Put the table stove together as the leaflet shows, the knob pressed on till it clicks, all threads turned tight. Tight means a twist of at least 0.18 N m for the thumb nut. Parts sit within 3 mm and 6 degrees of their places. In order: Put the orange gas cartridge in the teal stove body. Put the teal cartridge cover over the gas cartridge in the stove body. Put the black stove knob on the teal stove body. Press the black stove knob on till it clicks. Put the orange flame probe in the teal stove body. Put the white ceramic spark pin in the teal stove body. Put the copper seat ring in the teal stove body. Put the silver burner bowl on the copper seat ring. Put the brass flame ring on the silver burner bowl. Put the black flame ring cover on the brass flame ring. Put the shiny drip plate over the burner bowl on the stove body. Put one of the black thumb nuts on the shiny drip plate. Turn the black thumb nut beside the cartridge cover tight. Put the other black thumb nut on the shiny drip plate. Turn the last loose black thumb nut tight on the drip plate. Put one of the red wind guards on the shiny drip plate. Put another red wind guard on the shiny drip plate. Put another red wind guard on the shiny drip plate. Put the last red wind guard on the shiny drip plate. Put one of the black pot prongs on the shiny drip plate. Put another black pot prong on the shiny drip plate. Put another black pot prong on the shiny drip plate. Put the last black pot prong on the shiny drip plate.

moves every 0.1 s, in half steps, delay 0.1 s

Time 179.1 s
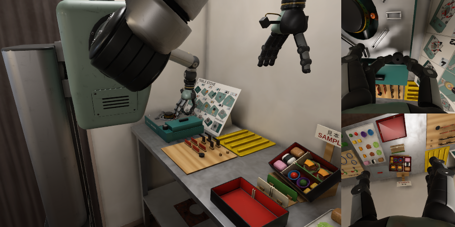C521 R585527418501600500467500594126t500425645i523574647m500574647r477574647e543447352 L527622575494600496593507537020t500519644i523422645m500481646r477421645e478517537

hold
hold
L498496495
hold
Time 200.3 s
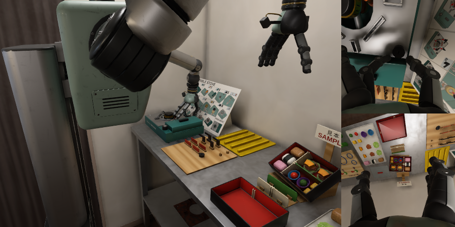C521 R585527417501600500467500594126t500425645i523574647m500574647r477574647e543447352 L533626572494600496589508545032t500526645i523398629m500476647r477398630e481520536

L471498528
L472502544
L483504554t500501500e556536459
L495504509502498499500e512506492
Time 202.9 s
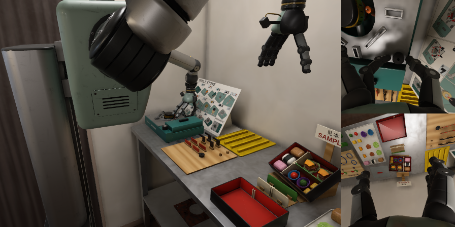C521 R586527418500600500467500594126t500425645i523574647m500574647r477574647e543447352 L529627575494600495588508547032t500526645i523398629m500476647r477398630e482521535

hold
hold
hold
Lt500496500m500504500
Lt500494500m500505500
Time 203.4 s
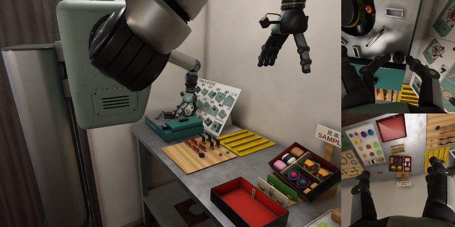C521 R586527418500600500467500594126t500425645i523574647m500574647r477574647e543447352 L529627575494600495588508547031t500526645i523398629m500477647r477398630e481521535

Lm500505500
Lt500494500m500505500
Lt500500499m500506500
Lt500492497i500501501m500512496
Lt500478490i500503503m500532483r500503502
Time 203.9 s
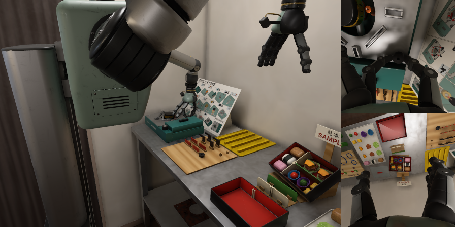C521 R586527418500600500467500594126t500425645i523574647m500574647r477574647e543447352 L529627575494600495588508547022t500522645i523398629m500482647r477398630e481521535

Lt500465481i500505504m500546468r500506505
Lt500463479i500506505m500548464r500506505
Li500506505m500548464r500506505
Li500506505r500506505
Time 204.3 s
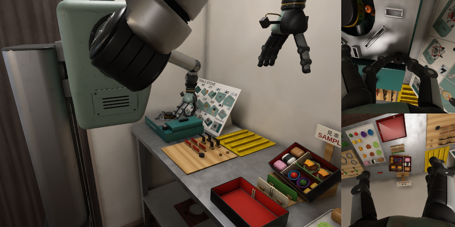C521 R586527418500600500467500594126t500425645i523574647m500574647r477574647e543447352 L529627575494600495588508547019t500520644i523404634m500483646r477404635e481521535

Li500507505r500507505
Li500507504r500506504
Li500507504
Li500507504r500505503
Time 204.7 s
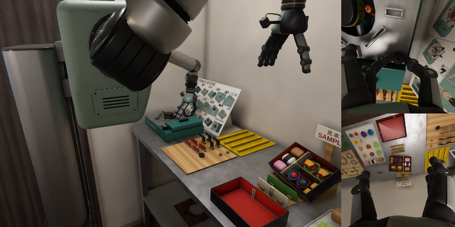C521 R586527418500600500467500594126t500425645i523574647m500574647r477574647e543447352 L529627575494600495588508547019t500520644i523412640m500483646r477409638e482521535

Li500507504r500506504
Li500507504r500506504
L496494495i500507503
Lr500504503
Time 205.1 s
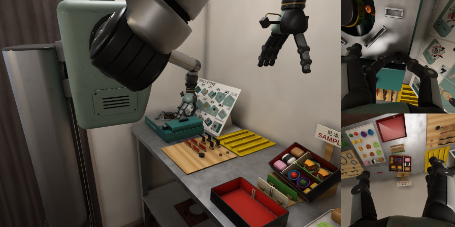C521 R586527418500600500467500594126t500425645i523574647m500574647r477574647e543447352 L529627575494600495588508547019t500520644i523420644m500483646r477410639e482521535

hold
Lr500503502
Lr500502501
L496494495502504499500
L496494495502516499500
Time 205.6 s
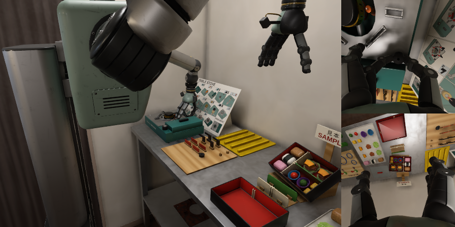C521 R586527418500600500467500594126t500425645i523574647m500574647r477574647e543447352 L529627575493600495588508547019t500520644i523423645m500483646r477410640e482521535

L496494495502530499500
L498494495502536499500
L498492495500536500500
L496492495499536498500
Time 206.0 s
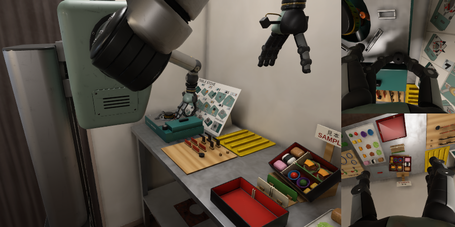C521 R586527418500600500467500594126t500425645i523574647m500574647r477574647e543447352 L529627575493600497596508528019t500520644i523423645m500483646r477415643e482520535

L496492495499538498500
L496492495500538500500
L498492495500538500500
L498492495502538499500
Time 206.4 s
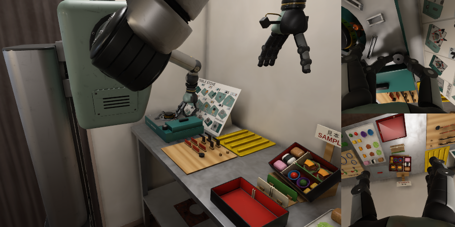C521 R586527418500600500467501594126t500425645i523574647m500574647r477574647e543447352 L529627575492600498600508503019t500520644i523423645m500483646r477416643e481518536

L496492495502536499500
L496492495500524500500
hold
L498496495500500500500
